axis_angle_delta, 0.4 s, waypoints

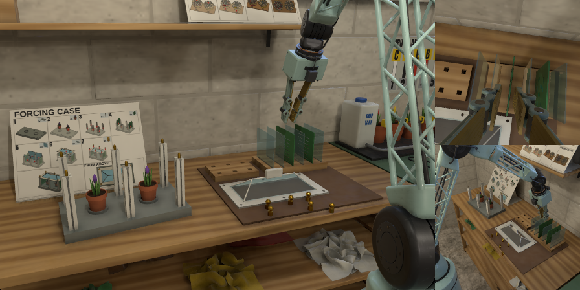R 500 -632 221, 27 -20 -94, -65 -76 -2, 24. Camera 74 658 550, 47 -83 -32, -87 -49 1

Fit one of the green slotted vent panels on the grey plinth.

position: 0.3 -1.5 -2.4; rotation: -0.90 0.22 -0.37 1.4
